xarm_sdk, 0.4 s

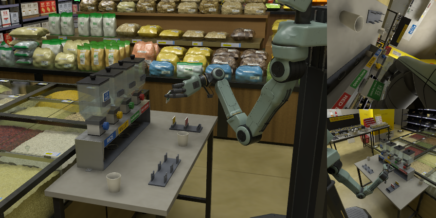R 464 -431 941, 81 -53 -25, 55 83 -1, 31, tips 19 22 148, 19 89 150, 8 54 76, -13 52 68. Base. Camera 1031 1436 1512, -26 -91 -32, -96 28 -1
arm.set_servo_cartesian([464.0, -431.0, 940.8, -178.9, 75.2, 147.7])
arm.set_gripper_position(229)
arm.move_thumb(19.2, 21.7, 148.4)
arm.move_index(19.5, 89.4, 149.7)
arm.move_middle(8.1, 54.2, 76.1)
arm.move_ring(-13.3, 52.0, 67.8)
base.move(0.0, 0.0, 0.0)

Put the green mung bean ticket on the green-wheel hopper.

arm.set_servo_cartesian([542.9, -430.2, 996.7, -179.1, 77.9, 147.5])
arm.set_gripper_position(118)
arm.move_thumb(19.6, 34.2, 146.6)
arm.move_index(21.0, 76.5, 147.8)
arm.move_middle(8.1, 54.3, 76.2)
arm.move_ring(-13.3, 52.1, 67.8)
